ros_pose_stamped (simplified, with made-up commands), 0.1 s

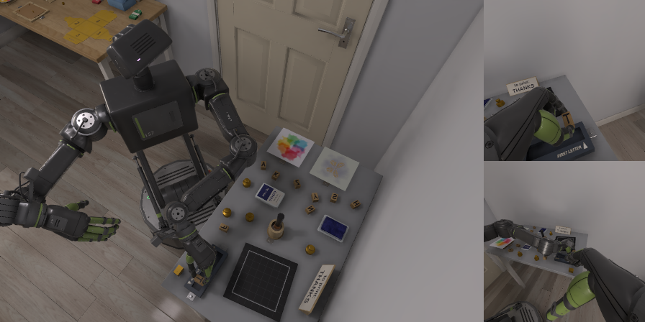R 403 -256 294, -32 51 -80, 85 53 0, 96, tips 15 -12 123, 21 106 124, 4 106 125, -13 107 122, -28 104 102. L 630 -77 85, 39 -28 -88, -82 -54 -20, 14, tips 16 -27 124, 16 -66 125, 6 -45 62, -10 -43 55, -22 -42 51. Base. Camera 895 -56 1113, -49 23 -84, 44 90 0
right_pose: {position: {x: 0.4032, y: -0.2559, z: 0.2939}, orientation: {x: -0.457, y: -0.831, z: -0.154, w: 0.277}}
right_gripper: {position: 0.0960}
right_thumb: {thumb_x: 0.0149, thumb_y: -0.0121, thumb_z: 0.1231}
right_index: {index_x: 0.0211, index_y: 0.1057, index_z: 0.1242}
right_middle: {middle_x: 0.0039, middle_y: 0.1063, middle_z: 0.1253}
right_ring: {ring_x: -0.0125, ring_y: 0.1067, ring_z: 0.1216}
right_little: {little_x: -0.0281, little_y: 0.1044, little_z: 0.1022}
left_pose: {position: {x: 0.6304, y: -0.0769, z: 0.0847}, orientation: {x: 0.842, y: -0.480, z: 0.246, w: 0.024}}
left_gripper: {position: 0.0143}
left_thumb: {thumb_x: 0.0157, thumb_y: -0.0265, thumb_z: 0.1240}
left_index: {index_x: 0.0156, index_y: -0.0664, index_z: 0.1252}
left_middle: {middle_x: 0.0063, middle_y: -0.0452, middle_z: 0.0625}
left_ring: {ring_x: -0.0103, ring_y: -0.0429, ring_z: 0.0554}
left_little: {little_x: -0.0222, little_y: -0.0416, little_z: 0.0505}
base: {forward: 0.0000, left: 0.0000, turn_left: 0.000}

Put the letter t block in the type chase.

right_pose: {position: {x: 0.4034, y: -0.2555, z: 0.2937}, orientation: {x: -0.458, y: -0.831, z: -0.154, w: 0.277}}
right_thumb: {thumb_x: 0.0149, thumb_y: -0.0120, thumb_z: 0.1231}
left_pose: {position: {x: 0.6293, y: -0.0824, z: 0.0693}, orientation: {x: 0.844, y: -0.476, z: 0.246, w: 0.022}}
left_gripper: {position: 0.0001}
left_thumb: {thumb_x: 0.0161, thumb_y: -0.0386, thumb_z: 0.1209}
left_index: {index_x: 0.0171, index_y: -0.0547, index_z: 0.1219}
left_middle: {middle_x: 0.0064, middle_y: -0.0444, middle_z: 0.0630}
left_ring: {ring_x: -0.0106, ring_y: -0.0424, ring_z: 0.0558}
left_little: {little_x: -0.0219, little_y: -0.0416, little_z: 0.0504}
